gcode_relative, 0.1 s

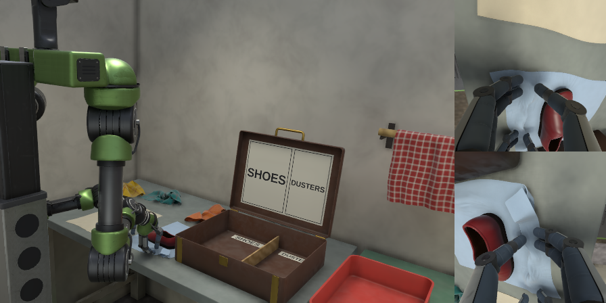R 398 -53 801, 29 0 -96, -96 1 -29, 11, tips 0 -15 146, 12 13 147, -12 13 147. L 406 93 813, 27 0 -96, 96 0 27, 18, tips 0 15 145, 12 -20 148, -12 -19 148. Base. Camera -603 -1075 1532, 80 56 -23, 58 -81 5

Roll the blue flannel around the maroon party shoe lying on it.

T1 G91 G1 X0.0 Y0.0 Z0.0 A0.0 B0.0 C0.0 S22.3
T2 G91 G1 X8.8 Y0.2 Z11.8 A0.1 B1.3 C-0.1 S13.7
T2 M100 (index) 0.0 3.0 -1.1
T2 M100 (middle) 0.0 2.1 -0.8
